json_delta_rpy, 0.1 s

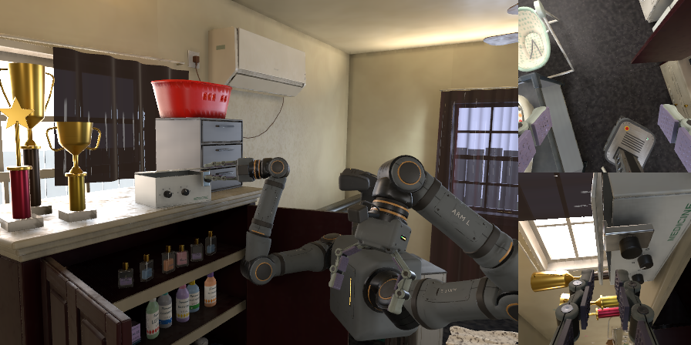R 499 -255 626, 93 -37 -7, -3 11 -99, 23. L 303 464 479, 39 19 -90, 48 -88 2, 106. Camera 604 1057 762, -20 -97 -11, -98 20 1

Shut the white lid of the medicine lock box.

{"right": {"position": {"x": 9.6, "y": -4.7, "z": 7.4}, "rotation": {"roll": 1.8, "pitch": 0.2, "yaw": -1.3}, "grip": 0.17}}
